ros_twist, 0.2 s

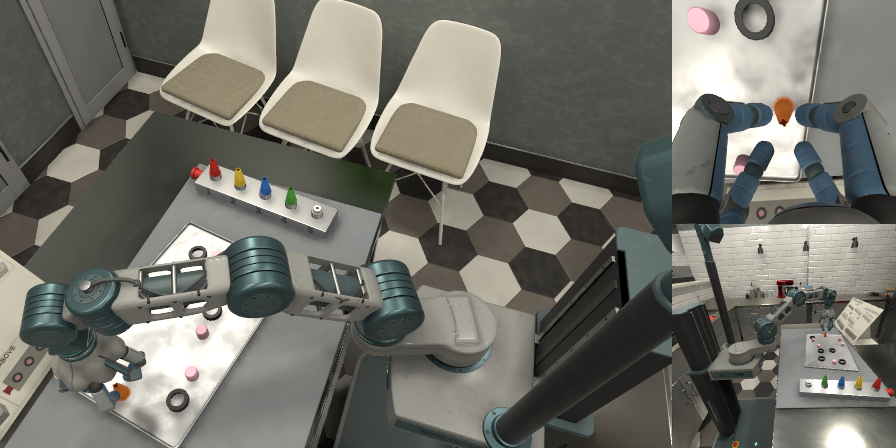R 663 297 92, 0 0 -100, 79 62 0, 38, tips 0 -29 157, 28 0 157, 0 29 157, -28 0 157. Base. Camera 228 496 993, 13 -59 -79, -96 -28 5

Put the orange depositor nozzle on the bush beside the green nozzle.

twist: {linear: {x: -0.001, y: 0.001, z: -0.033}, angular: {x: 0.00, y: 0.00, z: 0.00}}
gripper: {position: 0.039}
thumb: {thumb_x: 0.000, thumb_y: 0.000, thumb_z: 0.000}
index: {index_x: 0.000, index_y: 0.000, index_z: 0.000}
middle: {middle_x: 0.000, middle_y: 0.000, middle_z: 0.000}
ring: {ring_x: 0.000, ring_y: 0.000, ring_z: 0.000}
cmd_vel: {linear: {x: 0.000, y: 0.000}, angular: {z: 0.00}}
